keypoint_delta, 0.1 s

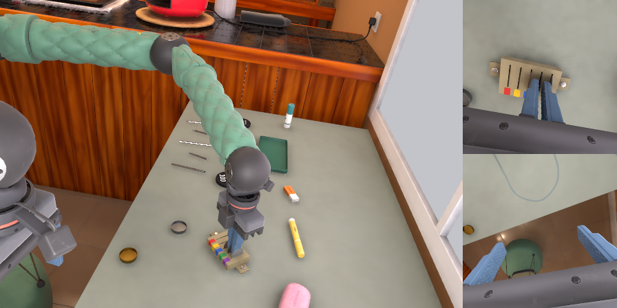R -205 408 292, 0 100 0, -25 0 -97, 110. L 82 612 601, 0 100 0, 54 0 -84, 6. Camera 1431, 6 53 85, 99 -12 0

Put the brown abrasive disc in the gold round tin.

R500500500500500500500500500 L499495501504499495499500503
